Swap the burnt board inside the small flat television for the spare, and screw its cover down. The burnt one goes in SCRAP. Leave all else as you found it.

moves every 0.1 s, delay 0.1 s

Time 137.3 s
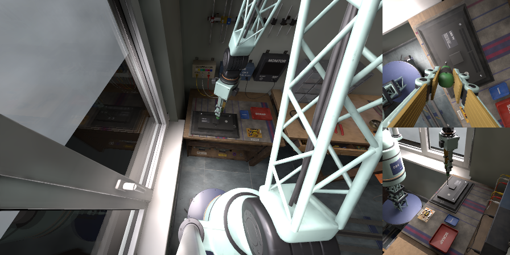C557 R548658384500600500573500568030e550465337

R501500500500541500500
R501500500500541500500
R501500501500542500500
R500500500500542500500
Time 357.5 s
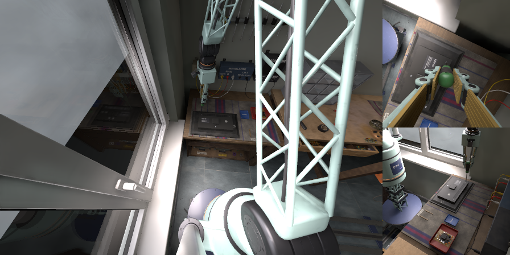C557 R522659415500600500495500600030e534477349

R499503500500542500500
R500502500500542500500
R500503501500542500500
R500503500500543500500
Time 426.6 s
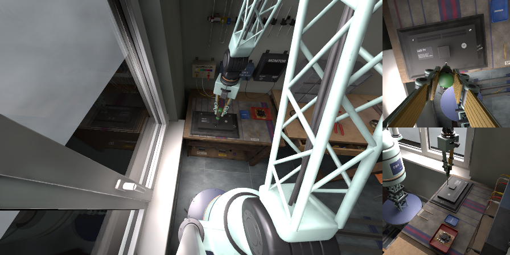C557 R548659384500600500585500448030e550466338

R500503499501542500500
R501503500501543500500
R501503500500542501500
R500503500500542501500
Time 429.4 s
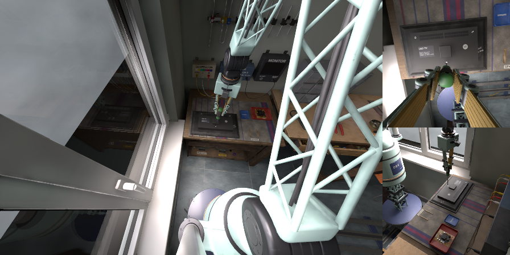C557 R548658384500600500599500484030e550465337

R499500500501458500500
R500500500501458500500
R500499500500459500500
R500500500500459500500
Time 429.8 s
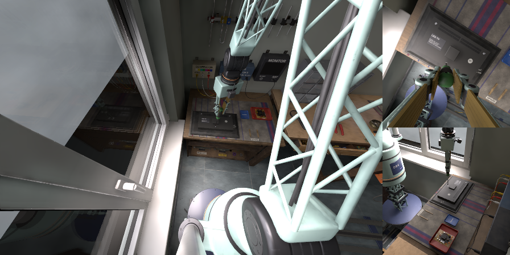C557 R548658384499600500590500545030e550465337

R499500499500459500500
R500500499500458500500
R500499500500458499500
R500500500500458500500
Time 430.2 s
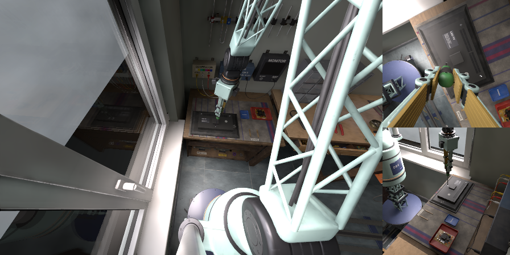C557 R548658384500600500547500588030e550465337

R500500500500459500500
R500500500500459500500
R500500499500459500500
R500500499500459500500
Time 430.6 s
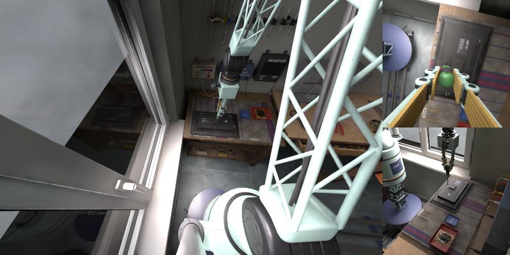C557 R548658384500600499486501599030e550465337

R500500500500459500500
R500499500500458500500
R501499500500458500500
R501500500500459500500
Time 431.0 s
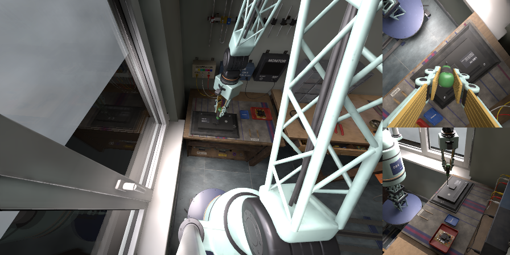C557 R548658383500600499431501572030e550465337

R500501500500459500500
R500502500500462500500
R500501500500478500500
R500501500500493500500
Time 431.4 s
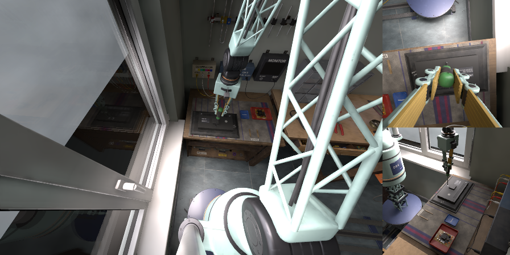C557 R548659383500600500403501523030e550466337

hold
hold
R500502500500503500500
R500505500500507500500
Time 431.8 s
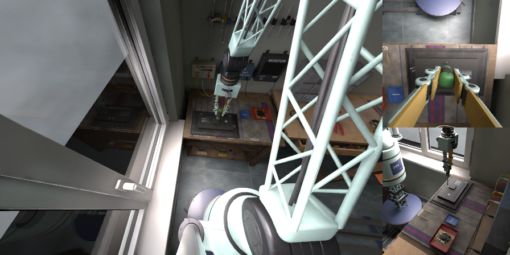C557 R548659383500600500402500522030e550466338

R500505499500520500500
R500503499500534500500
R500503500500541500500
R500503500499542500500
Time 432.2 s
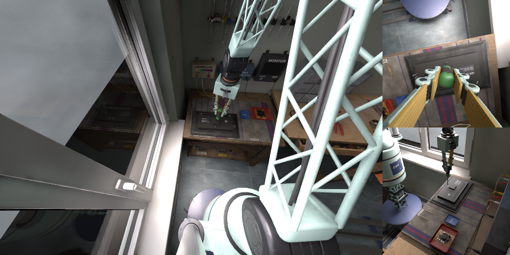C557 R548659384500600500416500555030e550466338

R500504500500541500500
R500504499500541500500
R499504500500541500500
R499504500500541500500
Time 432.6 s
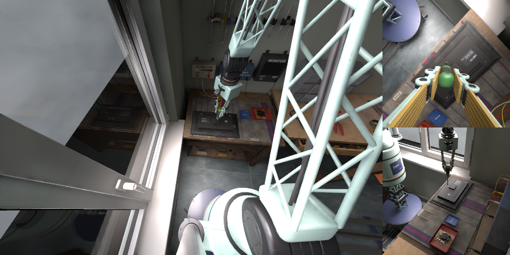C557 R548659384500600500463500593030e550466338

R500504500500542500500
R500504500500542500500
R500504501500542500500
R500504500500541500500
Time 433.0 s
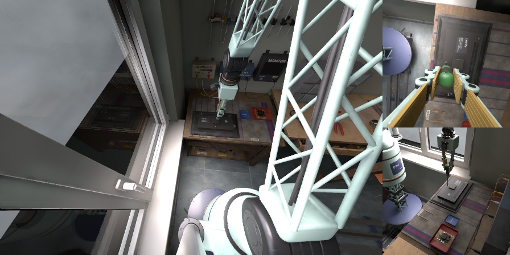C557 R547659384500600500524500597030e550466338

R500504500500541500500
R500504500500541500500
R500504500500541500500
R500504500500541500500
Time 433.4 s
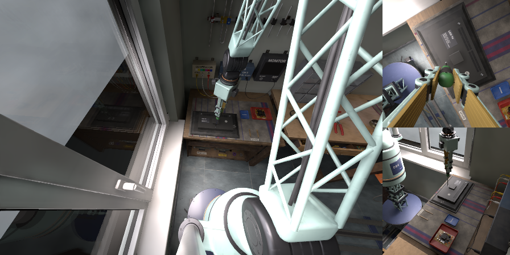C557 R548659384500600500575500566030e550466338

R501504500500540501500
R501504500500541500500
R500504500500541500500
R500504500500541500500
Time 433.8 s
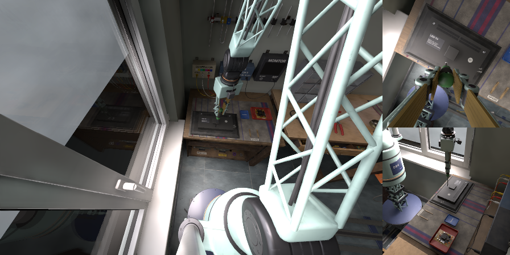C557 R548659384500600500599500512030e550466338

R500504500500541500500
R500504499500540501500
R500504500500541500500
R501504500500541500500
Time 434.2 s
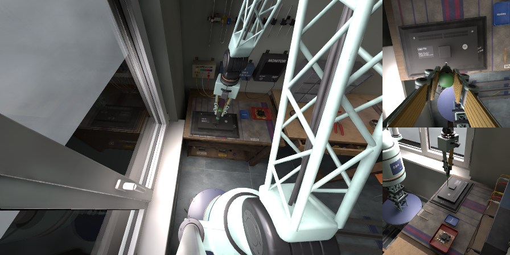C557 R548659384500600500589500454030e550466338

R500504500500541500500
R500504499500541501500
R500504499501540501500
R500504499500531500500
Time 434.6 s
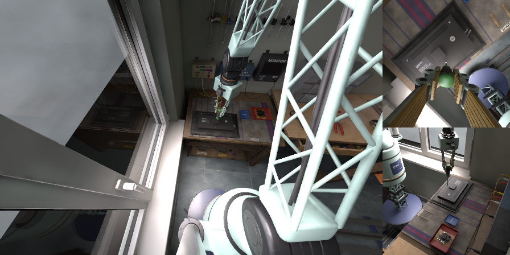C557 R548659384500600500547500412030e550466338

R500504500500522500500
R500504500500517500500
R500504500501515500500
R500504500500515500500
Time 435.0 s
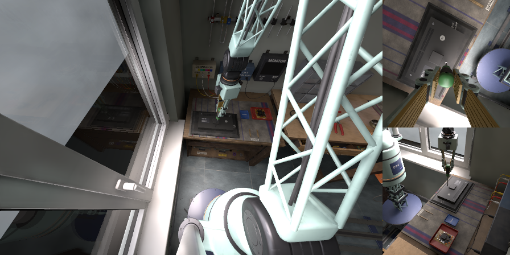C557 R548659384500600500519500402030e550466338

R500504500500516500500
R501504500501516500500
R500504499501515500500
R500504500500515500500
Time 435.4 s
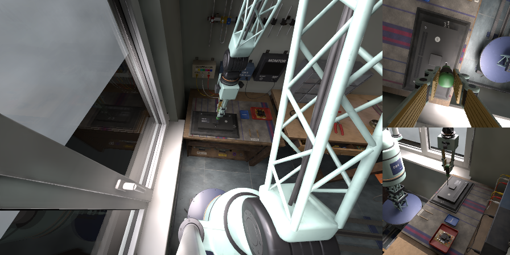C557 R548659384500600500499500400030e550466338

R500504500500516500500
R500500500500495500500
hold
hold
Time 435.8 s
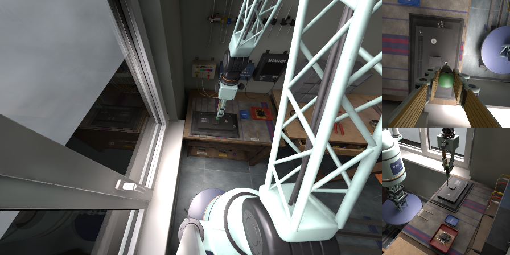C557 R548659384500600500496500400030e550466338

hold
hold
R500499500500501500500
R500497500
R500497500500499500500
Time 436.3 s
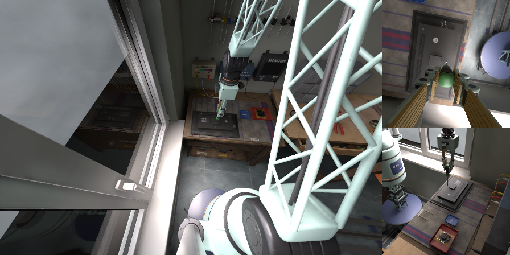C557 R548659384500600500495500400030e550466337

R500497500500498500500
R500498500
R500498500500501500500
hold
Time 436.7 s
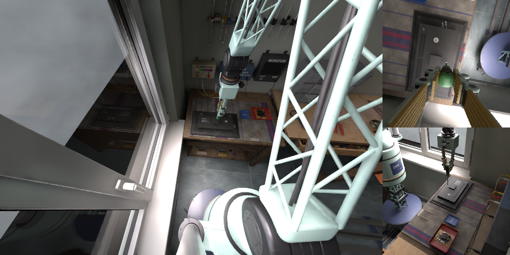C557 R548658384500600500497500400030e550465337

R500499500
hold
hold
R504490501500496499500
R510482501499490498500
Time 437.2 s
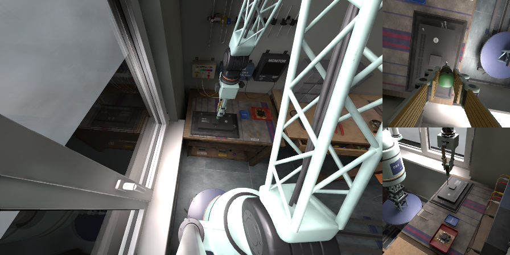C557 R549657384501600500498500400030e550464335

R521484502499478496500
R532494505498467494500
R538499505496462493500
R541500505495461492500
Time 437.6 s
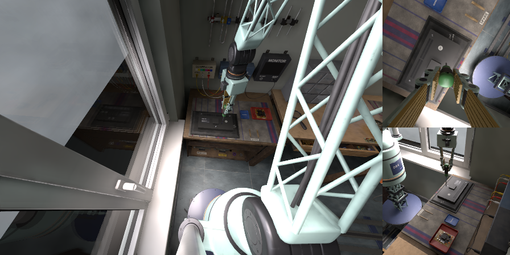C557 R560652385507600498540496409030e555463333

R543503506495461491500
R546505506493461490500
R547506506491462490500
R547506506490462490500
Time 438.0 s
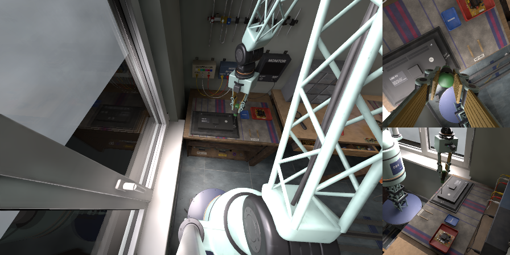C557 R580654388518598496582482446030e561466337

R547506506489462490500
R546506505488463490500
R545506506487463489500
R545505506486463489500
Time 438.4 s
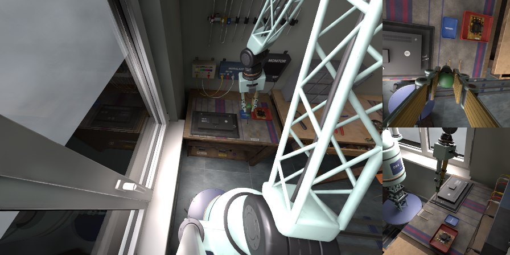C557 R599656390533594493595467502030e566471344

R546506506484463490500
R546507506483464491500
R543510506483465491500
R540513505482465491500
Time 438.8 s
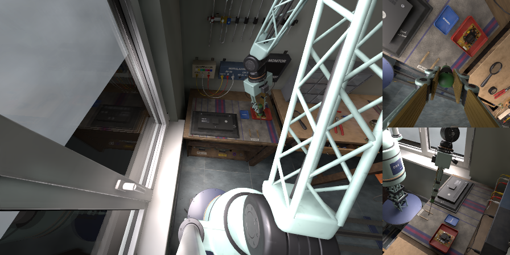C557 R616659392545589492579465551030e570476349

R535519504480465491500
R528525504479466492500
R517530503479468493500
R509532501480470494500
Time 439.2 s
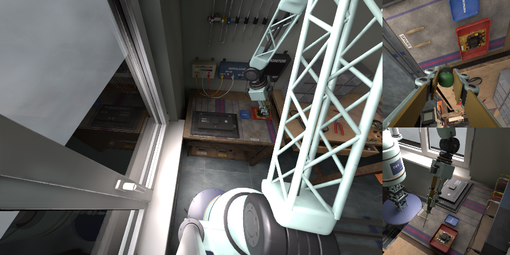C557 R631668394557581492540481590030e575486359

R503529501485477496500
R500525500490485497500
R498522500495492499500
R495520500498497500500
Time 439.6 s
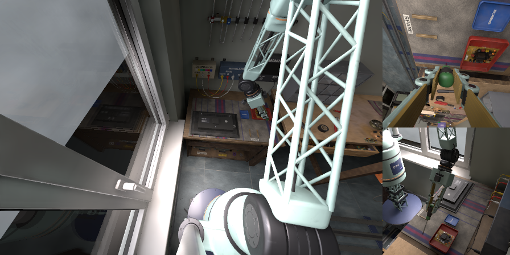C557 R632681394564576494510500600030e574501371

R488521500
R481523501
R480529502
R483530501
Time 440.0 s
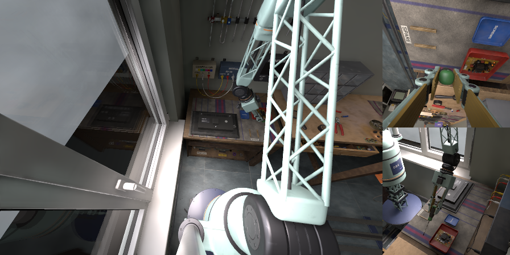C557 R625690395566575493510500600031e568510378

R485532501
R487532501
R491528501
R494524500
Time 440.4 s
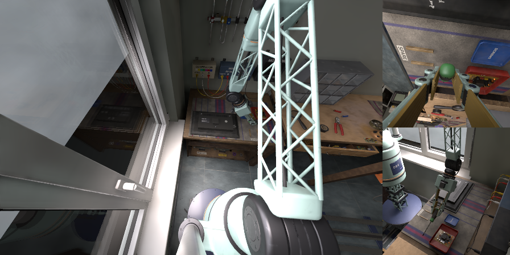C557 R620702395565575493510501600031e563522384

R496520500
R498516500501500502510
R499509500500500502508
R500503500
